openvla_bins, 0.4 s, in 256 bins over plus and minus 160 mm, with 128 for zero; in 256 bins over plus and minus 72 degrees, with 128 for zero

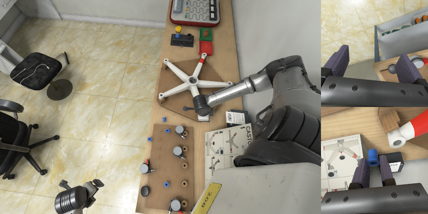R 259 61 848, 37 42 82, 12 -90 41, 23. L -317 398 681, 0 41 91, 62 -72 32, 94. Base. Head -52 66. Camera 952, 0 -41 -91

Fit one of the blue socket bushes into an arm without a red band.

181 66 156 128 128 128 0 128 128 128 128 128 128 255 128 128 128 128 128
